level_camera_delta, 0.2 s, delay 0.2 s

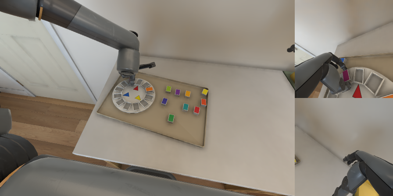R 490 250 320, 0 100 0, 17 0 99, 96, tips 17 -13 122, 29 106 123, 6 107 125, -18 107 121. L -85 465 438, 1 100 1, 37 1 -93, 20, tips 16 -21 124, 26 -70 125, 6 -44 67, -13 -42 59. Camera 1276, 0 82 57, 100 0 0

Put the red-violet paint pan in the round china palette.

R500500500 L500501500500500500508t500505500i500494500m500500506r500501506
